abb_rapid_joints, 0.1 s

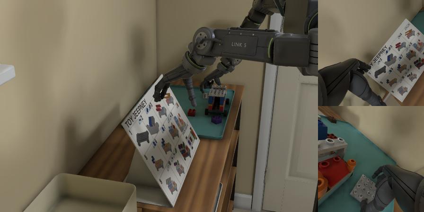R joints 59 82 -126 76 57 17 46, 336 -550 807, 1 13 -99, 100 -7 0, 40, tips 13 3 97, 13 76 98, 5 37 62, -8 34 56, -18 33 50. L joints 118 74 -120 122 78 -49 28, 483 258 1119, 0 0 -100, -91 42 0, 81, tips 13 10 103, 18 -89 104, 3 -90 105, -11 -90 102, -24 -88 86. Torso joints 831. Base. Camera 465 1296 1570, 6 -91 -41, -100 -6 -1
T_ROB_R: MoveAbsJ [58.8,81.8,-126.0,75.9,57.4,17.4,45.7], vmax, fine, tool0;
T_ROB_R: g_MoveTo 40.4;
T_ROB_R: Set_thumb [12.9,3.3,97.3];
T_ROB_R: Set_index [13.2,75.9,98.3];
T_ROB_R: Set_middle [5.3,36.7,62.2];
T_ROB_R: Set_ring [-8.3,33.5,55.7];
T_ROB_R: Set_little [-18.1,32.6,50.4];
T_ROB_L: MoveAbsJ [117.5,73.6,-120.2,121.6,78.1,-48.9,27.6], vmax, fine, tool0;
T_ROB_L: g_MoveTo 80.6;
T_ROB_L: Set_thumb [12.7,10.4,103.3];
T_ROB_L: Set_index [17.7,-89.1,104.2];
T_ROB_L: Set_middle [3.3,-89.6,105.2];
T_ROB_L: Set_ring [-10.5,-90.1,102.1];
T_ROB_L: Set_little [-23.6,-87.9,85.7];
Set_torso [831.2];
Set_base [0.0,0.0,0.0];

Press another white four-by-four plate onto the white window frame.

T_ROB_R: MoveAbsJ [58.3,81.5,-125.6,75.6,58.1,17.4,45.1], vmax, fine, tool0;
T_ROB_R: g_MoveTo 40.5;
T_ROB_R: Set_thumb [12.8,3.2,97.3];
T_ROB_R: Set_middle [5.3,36.1,61.9];
T_ROB_R: Set_ring [-8.3,33.7,54.9];
T_ROB_R: Set_little [-17.9,32.4,50.4];
T_ROB_L: MoveAbsJ [117.5,73.5,-120.3,121.5,78.1,-48.8,27.6], vmax, fine, tool0;
Set_base [0.0,0.1,0.0];
